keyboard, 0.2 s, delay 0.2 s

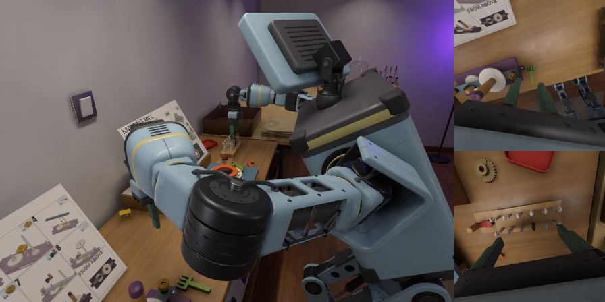R 22 506 1363, -1 100 -1, 22 1 98, 110. L -165 410 526, 1 100 0, 73 -1 68, 34. Base. Camera 620, -1 41 91, 100 4 0

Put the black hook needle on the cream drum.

R> e1 l1
